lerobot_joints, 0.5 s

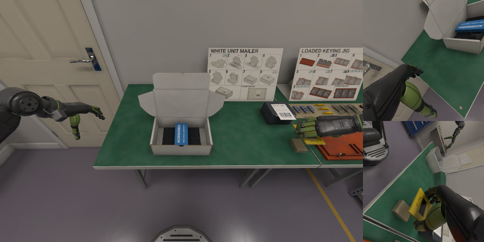R joints 42 69 -33 54 115 -83 -123, 473 -538 97, 43 -1 -90, 3 100 0, 68, tips 15 8 125, 21 90 126, 4 92 125, -13 86 121, -27 89 109. L joints 34 69 -26 103 76 -67 -3, 483 364 145, -2 1 -100, -91 42 2, 96, tips 15 12 123, 21 -106 124, 4 -106 125, -13 -107 121, -28 -103 103. Torso joints 446. Base. Head 0 47. Camera 102 -1 585, 68 0 -73, 0 -100 0
{"right_j1.pos": 41.6, "right_j2.pos": 68.7, "right_j3.pos": -33.3, "right_j4.pos": 54.2, "right_j5.pos": 115.1, "right_j6.pos": -83.2, "right_j7.pos": -122.6, "right_grip.pos": 71, "right_thumb_x.pos": 15.3, "right_thumb_y.pos": 8.1, "right_thumb_z.pos": 124.7, "right_index_x.pos": 21.3, "right_index_y.pos": 89.8, "right_index_z.pos": 125.6, "right_middle_x.pos": 4.4, "right_middle_y.pos": 91.8, "right_middle_z.pos": 125.2, "right_ring_x.pos": -12.6, "right_ring_y.pos": 85.9, "right_ring_z.pos": 121.4, "right_little_x.pos": -27.3, "right_little_y.pos": 88.8, "right_little_z.pos": 109.0, "left_j1.pos": 34.2, "left_j2.pos": 68.5, "left_j3.pos": -26.4, "left_j4.pos": 103.3, "left_j5.pos": 76.0, "left_j6.pos": -67.3, "left_j7.pos": -2.6, "left_grip.pos": 100, "left_thumb_x.pos": 14.8, "left_thumb_y.pos": 12.1, "left_thumb_z.pos": 122.7, "left_index_x.pos": 21.0, "left_index_y.pos": -105.9, "left_index_z.pos": 124.1, "left_middle_x.pos": 4.5, "left_middle_y.pos": -106.5, "left_middle_z.pos": 125.4, "left_ring_x.pos": -12.7, "left_ring_y.pos": -107.2, "left_ring_z.pos": 121.1, "left_little_x.pos": -27.9, "left_little_y.pos": -103.5, "left_little_z.pos": 102.7, "t1.pos": 446.1, "forward.pos": 0.0, "left.pos": 0.0, "turn_left.pos": 0.0, "pan.pos": -0.1, "tilt.pos": 46.9}

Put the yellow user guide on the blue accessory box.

{"right_j1.pos": 37.6, "right_j2.pos": 72.8, "right_j3.pos": -35.1, "right_j4.pos": 80.6, "right_j5.pos": 115.4, "right_j6.pos": -70.4, "right_j7.pos": -104.1, "right_grip.pos": 55, "right_thumb_x.pos": 15.5, "right_thumb_y.pos": 18.4, "right_thumb_z.pos": 124.1, "right_index_x.pos": 21.0, "right_index_y.pos": 85.2, "right_index_z.pos": 125.9, "right_middle_x.pos": 3.7, "right_middle_y.pos": 86.7, "right_middle_z.pos": 125.0, "right_ring_x.pos": -12.5, "right_ring_y.pos": 85.8, "right_ring_z.pos": 121.5, "right_little_x.pos": -27.2, "right_little_y.pos": 88.7, "right_little_z.pos": 109.0, "left_j1.pos": 34.3, "left_j2.pos": 68.5, "left_j3.pos": -26.4, "left_j4.pos": 103.2, "left_j5.pos": 76.0, "left_j6.pos": -67.4, "left_j7.pos": -2.7, "left_grip.pos": 100, "left_thumb_x.pos": 14.8, "left_thumb_y.pos": 12.2, "left_thumb_z.pos": 122.7, "left_index_x.pos": 20.9, "left_index_y.pos": -105.9, "left_index_z.pos": 124.1, "left_middle_x.pos": 4.4, "left_middle_y.pos": -106.3, "left_middle_z.pos": 125.4, "left_ring_x.pos": -12.6, "left_ring_y.pos": -107.1, "left_ring_z.pos": 121.1, "left_little_x.pos": -28.2, "left_little_y.pos": -104.9, "left_little_z.pos": 101.5, "t1.pos": 445.7, "forward.pos": 0.0, "left.pos": 0.1, "turn_left.pos": 0.0, "pan.pos": -0.1, "tilt.pos": 46.9}
